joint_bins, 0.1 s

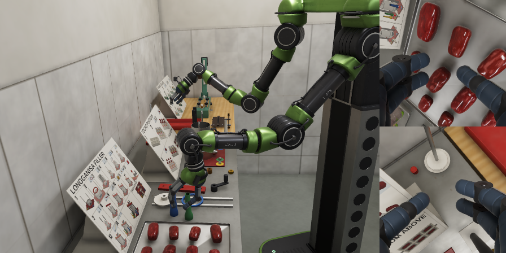R joints 43 21 101 37 -81 93, 581 -603 1066, 40 -45 -80, -78 -63 -3, 28, tips 0 -23 145, 12 22 147, -12 21 146. L joints 0 37 63 0 -111 0, 726 221 937, 48 0 -88, -88 0 -48, 29, tips 0 24 146, 12 -22 147, -12 -22 147. Torso joints 687. Base. Camera 871 1117 1567, -20 -91 -36, -97 23 -5

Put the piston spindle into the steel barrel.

129 129 117 135 143 109 57 128 128 128 128 128 128 128 128 128 128 128 128 128 128 128 59 128 128 128 128 128 128 128 128 128 128 128 128 128
